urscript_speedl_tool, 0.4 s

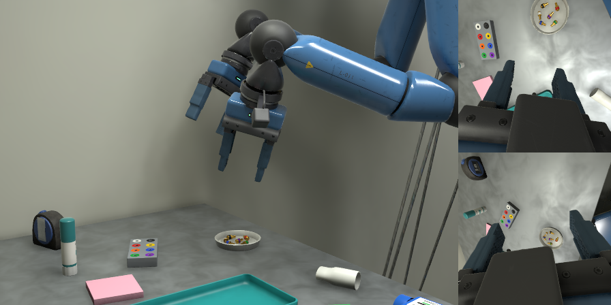R -44 168 1259, -42 89 -19, 59 43 69, 94. L 21 215 1012, -22 94 26, 95 26 -15, 55. Camera 390, 0 18 98, 100 0 0

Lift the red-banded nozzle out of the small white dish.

speedl(in_tool([-0.034, -0.074, 0.005, 0.31, 0.25, -1.08]), a=5) # right
rq_move(0) # right
speedl(in_tool([0.126, 0.031, 0.051, -0.06, 0.40, -1.15]), a=5) # left
rq_move(106) # left
